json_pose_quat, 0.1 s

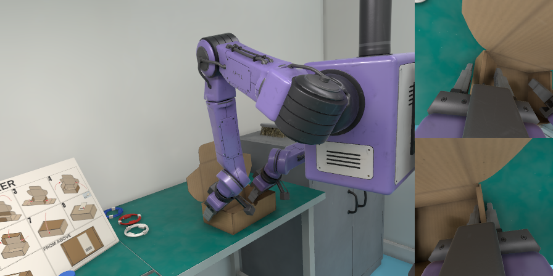R 490 -119 28, 63 -10 -77, -5 -99 9, 16. L 498 85 51, 66 -22 -72, -4 -97 25, 51. Base. Camera -207 752 504, 71 -67 -21, -70 -71 -9
{"right": {"position": [0.490, -0.119, 0.028], "rotation": [0.051, 0.941, -0.009, 0.333], "gripper": 0.016}, "left": {"position": [0.498, 0.085, 0.051], "rotation": [0.125, 0.928, 0.025, 0.350], "gripper": 0.051}, "base": [0.000, 0.000, 0.000]}

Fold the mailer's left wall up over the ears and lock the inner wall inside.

{"right": {"position": [0.492, -0.121, 0.017], "rotation": [0.061, 0.939, -0.009, 0.338], "gripper": 0.012}, "left": {"position": [0.500, 0.087, 0.045], "rotation": [0.083, 0.933, 0.010, 0.349], "gripper": 0.046}}
